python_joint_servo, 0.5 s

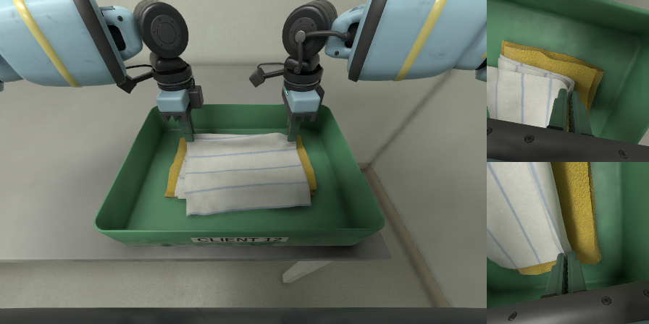R joints 143 23 -105 85 -70 89 -32, 552 -116 68, -9 -5 -99, 100 1 -9, 4. L joints 139 27 -99 87 107 -90 -31, 551 128 69, -10 -1 -100, 100 1 -10, 5. Torso joints 276. Base. Head 0 52. Camera 228 0 370, 62 0 -78, 0 -100 0
right.servo_j([2.492, 0.398, -1.838, 1.488, -1.220, 1.548, -0.550])
right.gripper.move(0.004)
left.servo_j([2.425, 0.474, -1.733, 1.523, 1.876, -1.577, -0.535])
left.gripper.move(0.005)
torso.move(0.276)
base.move(0.000, 0.000, 0.000)
head.move(-0.001, 0.900)

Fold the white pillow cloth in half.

right.servo_j([2.565, 0.445, -1.775, 1.589, -1.099, 1.653, -0.479])
right.gripper.move(0.002)
left.servo_j([2.495, 0.512, -1.671, 1.621, 2.002, -1.685, -0.447])
left.gripper.move(0.004)
torso.move(0.277)
